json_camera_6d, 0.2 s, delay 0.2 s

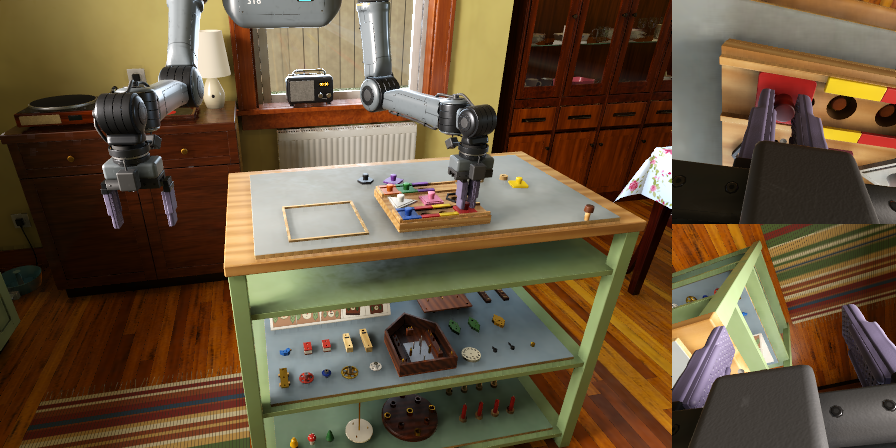R -376 -10 900, 1 89 45, -100 4 -6, 94. L 329 -54 1154, 1 89 46, -98 9 -16, 18. Base. Camera 542, -1 -89 -45
{"right": {"position": [-0.376, -0.010, 0.900], "rotation": [0.074, 0.453, -0.889, -0.997, 0.043, -0.061], "gripper": 0.094}, "left": {"position": [0.329, -0.054, 1.154], "rotation": [0.188, 0.447, -0.875, -0.982, 0.092, -0.164], "gripper": 0.018}, "base": [0.000, 0.000, 0.000]}

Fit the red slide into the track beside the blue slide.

{"right": {"position": [-0.376, -0.010, 0.900], "rotation": [0.074, 0.453, -0.889, -0.997, 0.043, -0.061], "gripper": 0.094}, "left": {"position": [0.304, -0.052, 1.150], "rotation": [0.188, 0.445, -0.876, -0.982, 0.092, -0.164], "gripper": 0.033}, "base": [0.000, 0.000, 0.000]}
